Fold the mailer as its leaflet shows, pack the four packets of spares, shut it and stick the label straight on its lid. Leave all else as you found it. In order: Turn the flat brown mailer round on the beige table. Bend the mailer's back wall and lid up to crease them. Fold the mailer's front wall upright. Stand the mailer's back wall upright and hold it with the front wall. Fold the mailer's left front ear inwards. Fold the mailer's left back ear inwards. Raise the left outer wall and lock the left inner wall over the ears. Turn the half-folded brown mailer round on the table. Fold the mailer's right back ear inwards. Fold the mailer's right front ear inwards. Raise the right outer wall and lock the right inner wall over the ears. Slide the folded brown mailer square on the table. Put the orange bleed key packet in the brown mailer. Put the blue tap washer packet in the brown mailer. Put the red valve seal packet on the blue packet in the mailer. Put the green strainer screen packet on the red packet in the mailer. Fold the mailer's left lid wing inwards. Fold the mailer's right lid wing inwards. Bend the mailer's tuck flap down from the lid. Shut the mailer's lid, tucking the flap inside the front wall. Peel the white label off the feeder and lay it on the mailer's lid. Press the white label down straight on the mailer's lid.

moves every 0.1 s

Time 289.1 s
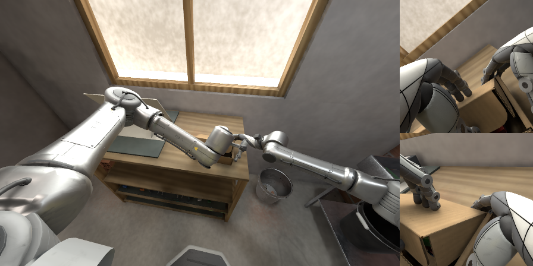C543 R545635371430570488493510599104t507476627i524627626m506626627r489627623e635585280 L531620367503598521482521404052t513483634i525416636m506415635r489415631e440554346 E510543

R500499499i501497502 L500505497503500499500
R501499500 L499511495506499498500t501494500
R502499501500499500500 L499512494
R502499501 L498511494501499499500m500502500
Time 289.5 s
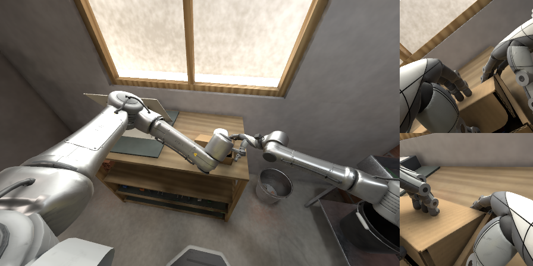C543 R546635371430570487492510599104t507476627i525626627m506626627r489627623e635584280 L531623366504596527483527405053t513484634i525416636m506414635r489415631e440558346 E510543

R501499500501499500500i501497501 L498507495493499501500i500501500m500503500e499498500
L497503495486500502500i500501499e496489501
L497500495483500502500t501493499m500505499
L496501493482500502500m500506499
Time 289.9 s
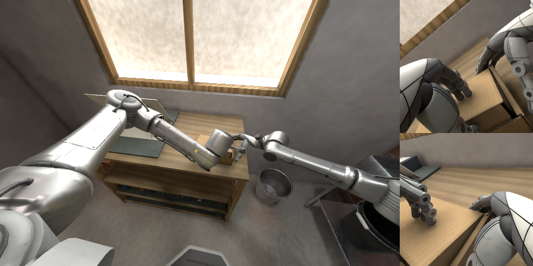C543 R546636371430570487491510599104t507476627i526624627m506626627r489627623e635584280 L530625364502599515483515403050t513481634i525417635m507413636r489415631e439556346 E510543

Ri499501500 L497502493483500502500
R499499499 L498503494484500502500t500500501i500499501m500506500
L498506494487500502500t499504501
L498507494490500502500t499505500
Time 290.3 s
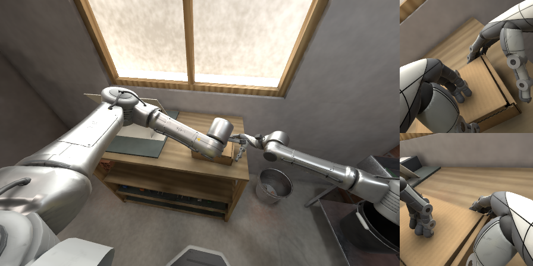C543 R546636371430570487491510599104t507476627i525625627m506626627r489627623e635584280 L529627360498599490484490402045t514479634i525415636m507420635r489415631e438554346 E510543

L498506496494500501500i500502500m500498500
L499502498t500502500m500496501
Lm500497500
hold
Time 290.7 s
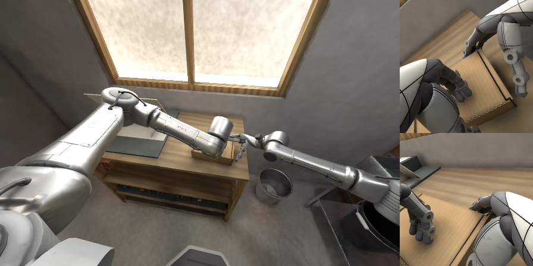C543 R546636371430570487491510599104t507476627i525625627m506626627r489627623e635584280 L529628359498599485484484403050t513482634i525415636m507417635r489415631e438554346 E510543

R501498499i500498501m500498501r500499501 L499499499t500501500m500498500r500499500
R509489501t501504501i500494504m500494504r500495503 L498486499t499504500i500497499m500495500r500495500e501487501
R518478502t501507502i500491505m500491505r500492505 L497470500501501500500t499508500i499492499m500492500r500492500
R523466498t501509504i500490506m500490506r500490506 L491461503503503498500t498510500i500489500m500490500r500490500
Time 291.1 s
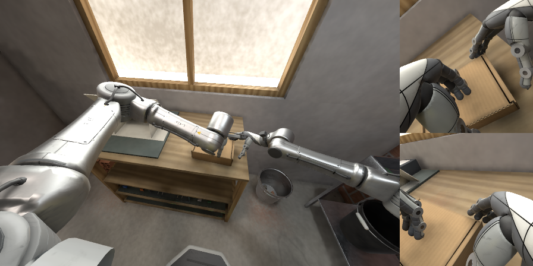C543 R550632371430570487492509599104t508480628i525619631m506620631r489622626e637580279 L528623359498599485483485403058t513486634i525412635m507412635r489411632e437550346 E510543

R522460491500499499500t501509505i500490504m500490504r500490505 L482464505504505496500t499508500i500491501m500492500r500492500
R518455487501497498500i500489503m500489503r500489503e517463492 L471467509506508494500t499505500
R515455486503495496500t500501500i500489501m500489501r500489502 L462471513509510492500i500499500
R512456485506492493500t500500499i500491500m500489500r500490501 L457473515510512491500
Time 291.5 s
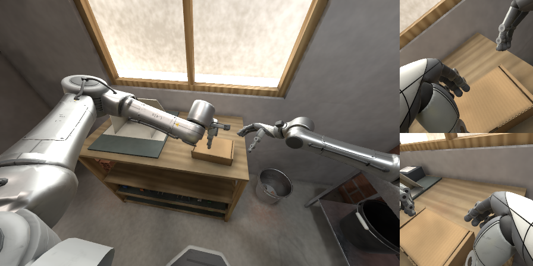C543 R559615368432572487489508599101t509488632i525605636m506606636r489608631e645566275 L518610363504600494472495404075t511494634i525403636m507404635r489403632e420543343 E510543

R511458485508489491500t500503501i500491500m500490500r500491500 L456474515510512490500e435494473
R510459485509487490500t501506502i500491500m500490500r500490500 L457474515510512490500e436492468
R511459485510487490500t501509502i500490500m500490500r500490500e507470492 L457474515511512490500e441492464
R511459484510487490500t501509501i500490500m500489500r500490500e506470491 L457474515511512490500
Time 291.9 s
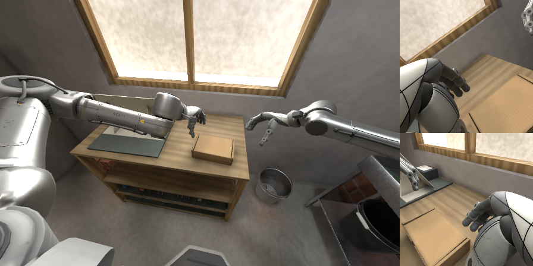C543 R565598362445582487473498596083t509494634i525593636m506593635r489595632e650552270 L502598370518598507457514411075t511495634i525404636m507404635r489403632e394539330 E510543

R511459485510487490500t501508500i500490500m500489500r500490500e506471491 L457473515510512490500
R510462484509487489500t501508500i500494500m500495500r500489500 L457475516510512491500
R511460485509487489500t502509500i500495500m500495500r500495500 L457474517510512490500
R511460485509487490500t502510500i500496500m500496500r500496500 L457475516510512490500
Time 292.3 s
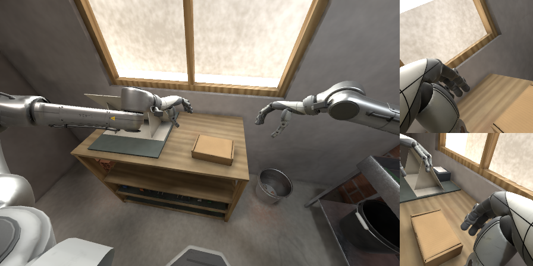C543 R571581355462592491453489588059t511506634i525582636m506582636r489583632e652542265 L483586379535592518444536425075t511495634i525404636m507404635r489403632e375536313 E510543

R511462485509488490500t502511500r500498500 L457475516510512490500
R508471488507491493500t502511500 L458475516510512490500
R504482493504494496500t501506500i500499500 L458474516510512490500
R502493497t500505499i500496499m500498499 L458474517510512490500
